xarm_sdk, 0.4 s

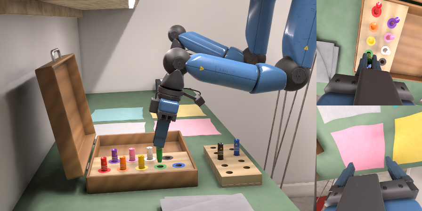R 398 -340 161, 0 0 -100, 1 -100 0, 94. L 524 231 119, 26 0 -97, 0 -100 0, 16. Base. Camera 583 1243 449, -6 -97 -22, -100 7 -4
right.set_servo_cartesian([398.3, -340.2, 160.6, 179.9, -0.1, 0.4])
right.set_gripper_position(850)
left.set_servo_cartesian([523.7, 230.7, 119.2, -179.8, -14.9, 0.1])
left.set_gripper_position(144)
base.move(0.0, 0.0, 0.0)

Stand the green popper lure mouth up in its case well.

right.set_servo_cartesian([398.0, -340.2, 160.7, 179.9, -0.1, 0.4])
left.set_servo_cartesian([523.2, 230.5, 114.9, -179.9, -14.9, 0.1])
left.set_gripper_position(113)
base.move(-0.1, 0.0, 0.0)
